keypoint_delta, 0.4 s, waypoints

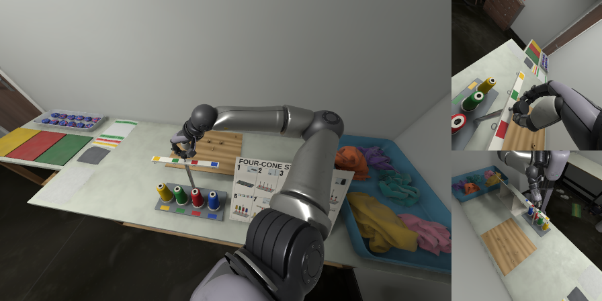R -150 416 350, 0 100 0, -93 -1 38, 24, tips 13 21 104, 20 57 105, 5 58 105, -9 36 47. Base. Head -45 49. Camera 715, 0 75 66, 100 0 0

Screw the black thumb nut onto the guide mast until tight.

R500507497487501505511501493t501511497i499494499m500496499r500499501 B500501500 E504499
